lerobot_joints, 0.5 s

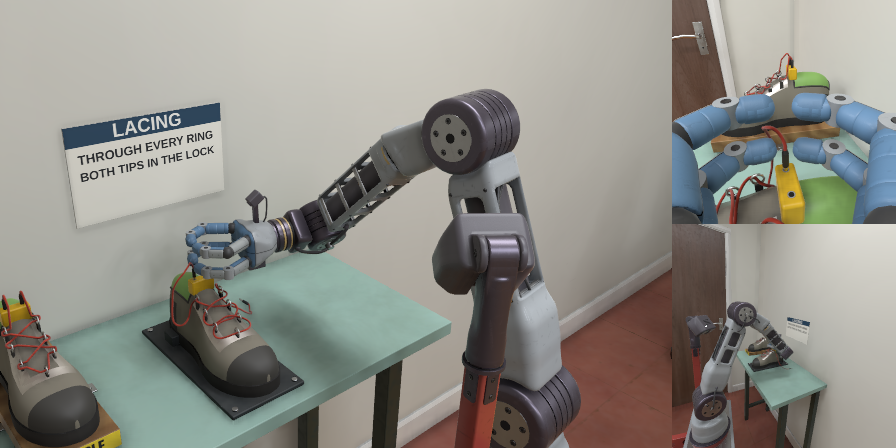R joints -14 15 121 101 79 -46, 753 355 189, 3 100 -1, 100 -3 0, 11, tips 18 -13 130, 18 13 131, -18 14 130, -18 -14 130. Torso joints 174. Base. Camera -189 696 697, 76 -51 -41, -55 -84 2
{"j1.pos": -13.7, "j2.pos": 15.1, "j3.pos": 120.6, "j4.pos": 100.7, "j5.pos": 79.0, "j6.pos": -46.4, "grip.pos": 9, "thumb_x.pos": 18.3, "thumb_y.pos": -13.4, "thumb_z.pos": 130.2, "index_x.pos": 18.4, "index_y.pos": 13.4, "index_z.pos": 130.5, "middle_x.pos": -18.4, "middle_y.pos": 14.0, "middle_z.pos": 130.4, "ring_x.pos": -18.4, "ring_y.pos": -13.8, "ring_z.pos": 130.4, "t1.pos": 173.6, "forward.pos": 0.0, "left.pos": 0.0, "turn_left.pos": 0.0}

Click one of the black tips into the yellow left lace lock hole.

{"j1.pos": -13.7, "j2.pos": 15.1, "j3.pos": 120.6, "j4.pos": 100.7, "j5.pos": 79.0, "j6.pos": -46.4, "grip.pos": 0, "thumb_x.pos": 18.3, "thumb_y.pos": -5.5, "thumb_z.pos": 130.2, "index_x.pos": 18.4, "index_y.pos": 3.7, "index_z.pos": 130.6, "middle_x.pos": -18.4, "middle_y.pos": 4.5, "middle_z.pos": 130.4, "ring_x.pos": -18.4, "ring_y.pos": -4.4, "ring_z.pos": 130.5, "t1.pos": 173.6, "forward.pos": 0.1, "left.pos": 0.0, "turn_left.pos": 0.0}
